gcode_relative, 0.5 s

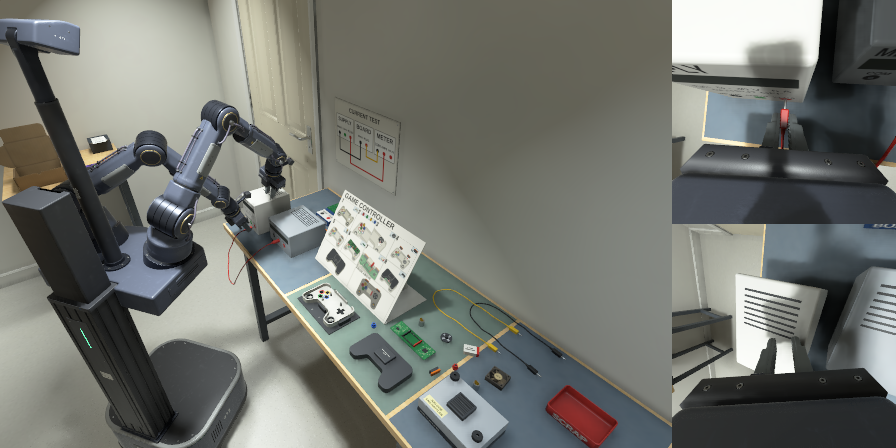R 539 -281 173, 22 33 -92, -32 -87 -39, 21. L 440 -207 46, 43 -12 -89, -58 -80 -17, 11. Base. Camera -744 -1025 980, 78 28 -56, 32 -95 -2

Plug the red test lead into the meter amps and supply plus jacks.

T1 G91 G1 X0.0 Y0.0 Z0.0 A0.0 B0.0 C0.0 S22.9
T2 G91 G1 X5.8 Y-4.2 Z0.0 A0.0 B0.0 C0.0 S0.2
